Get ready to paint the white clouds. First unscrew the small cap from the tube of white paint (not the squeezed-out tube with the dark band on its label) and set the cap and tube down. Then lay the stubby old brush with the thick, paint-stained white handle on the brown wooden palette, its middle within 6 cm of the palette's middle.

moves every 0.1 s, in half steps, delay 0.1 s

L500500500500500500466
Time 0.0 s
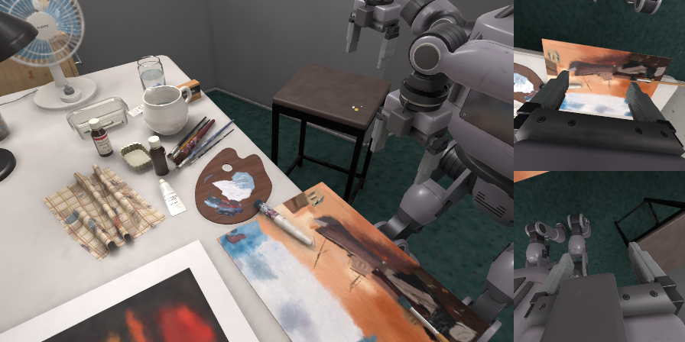C543 R565599448501600501448500585094e580564516 L564610367501600500553500415094e616558317

R499502498500502500500 L500502503503496500500
R495502496498504501460e504496502 L498504507509490498500
R488506494496508501460e504498502 L497508512516484498500
R481510492492512503460 L495510516523478497500
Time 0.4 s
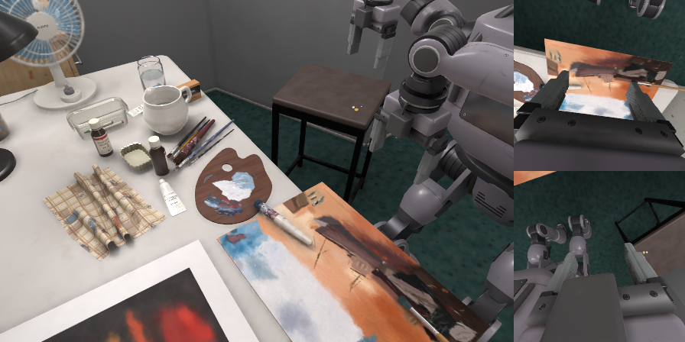C543 R564599448500600500449500586065e580564516 L564611368502600504557503418092e616559317

R473514488491518505477 L495510519526476498500
R467518483488522504500 L492510519526474498500
R460520481486526505500 L493508518526474495500
R453522478483530508500 L493506518525474493500
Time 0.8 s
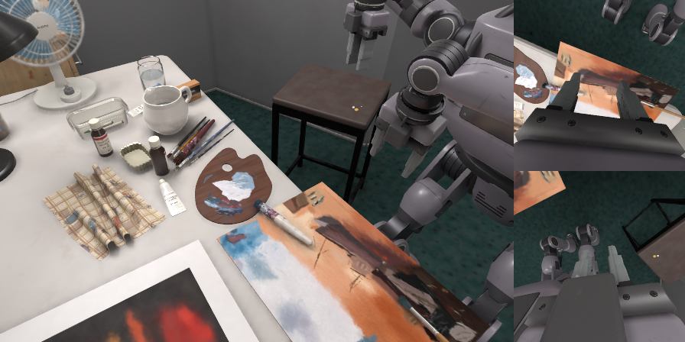C543 R558603445497600493462506592031e579567516 L563613372501597523571515431060e616563313

R450524478483532508500 L491502517525472493500
R449524476483534508500 L489502516525472493500
R445524474483534508500 L490502513527472492500
R441522472483532508500e493504498 L491500512525474490500
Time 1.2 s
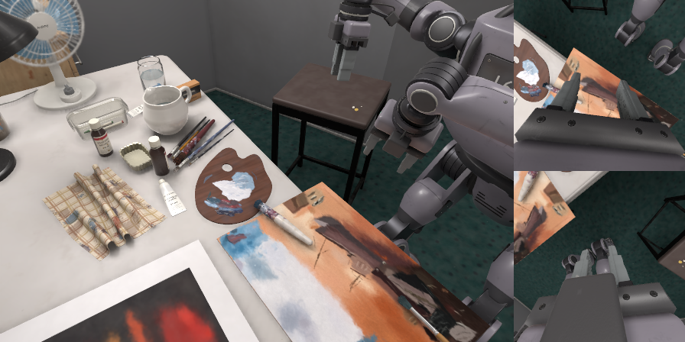C543 R548608441489598483484515597031e576573516 L561614376500592540584522450060e617569309

R430522468483532508500e492484493 L491500512523474490500
R420518466483532508500e488466484 L490498510521474491500
R412518462482532509500e483454475 L488498507523476490500
R407516458482532509500e479442466 L489498506523476490500
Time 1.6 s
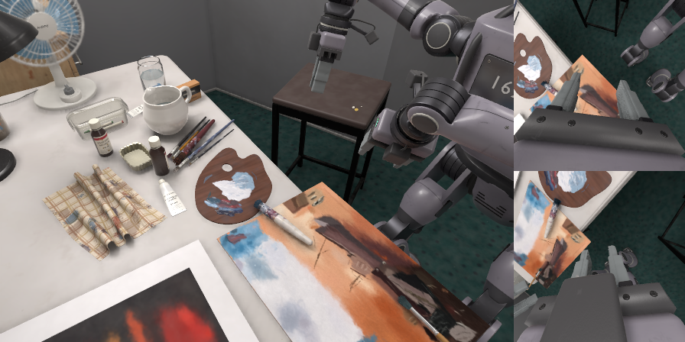C543 R533613434479594475506527596031e574571514 L559613378498584555593522471060e618573305

R400516456482532509500e472436454 L488498504521476488500
R399514454482532509500e464444444 L488496504521476488500
R396514454482532509500e461454439 L487496503521476488500
R396514454482532509500 L486494501521476488500
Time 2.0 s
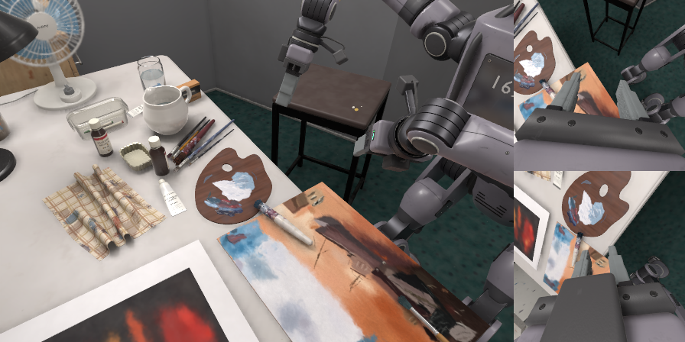C543 R512617426466589471526539588031e568558505 L556613379494574567598516491060e619578302

R396516454482532509500 L486494498522476486500
R397516455482532509500 L486496498522476486500
R397514455482532509500 L485496497522476486500
R399514454482530509500 L484496495522476486500
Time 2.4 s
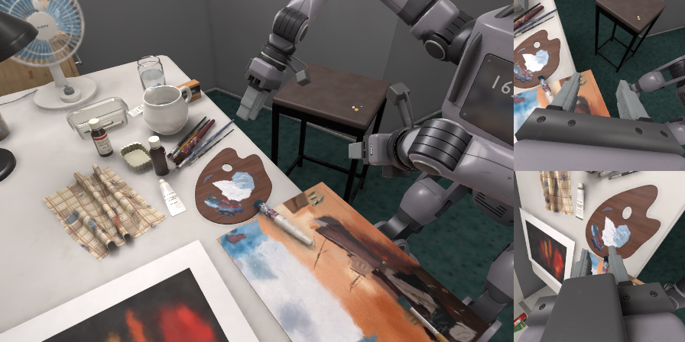C543 R490621417454583470543551574031e558552490 L553612379488564576599506511060e621582299

R399514454481532507500 L484494492522476486500
R397516455482532506500 L485496491522476486500
R403514456483530508500 L484496489523476484500
R410514459483528508500 L483496488522476483500
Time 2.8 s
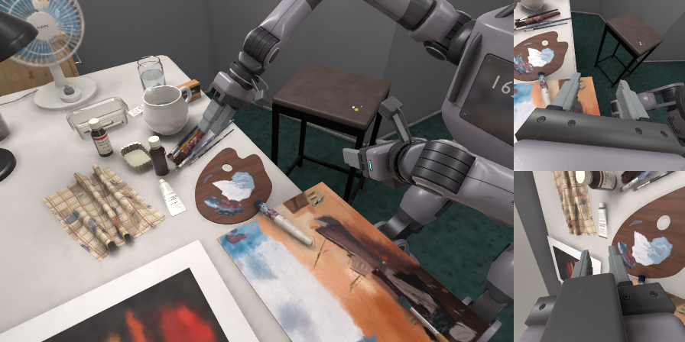C543 R465625408442576473557563554031e547555468 L550610377480552583595489530060e623587296

R425510465485524507500 L482496486522478483500
R438508472489520506500 L482496486522478483500
R456506479492514503500 L483498485519480485500
R471504485494510502500 L487498487514484489500e508502491
